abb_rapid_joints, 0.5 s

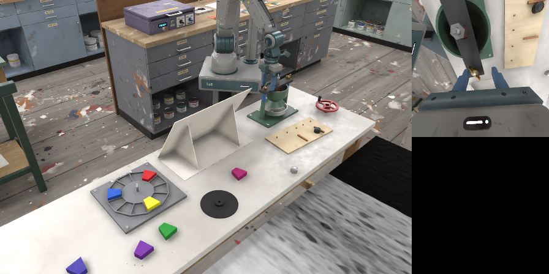R joints -10 16 32 121 -13 46 -81, 384 245 205, 1 -1 -100, 76 65 1, 52. Torso joints 541. Base. Camera 1890 160 952, -81 -12 -58, -14 99 0
MoveAbsJ [-10.0,16.5,31.6,120.7,-13.4,45.6,-80.6], vmax, fine, tool0;
g_MoveTo 51.8;
Set_torso [540.8];
Set_base [0.0,0.0,0.0];

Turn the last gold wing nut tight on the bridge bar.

MoveAbsJ [-10.2,21.3,34.8,115.3,-16.9,48.1,-92.7], vmax, fine, tool0;
Set_base [-0.2,0.0,0.1];
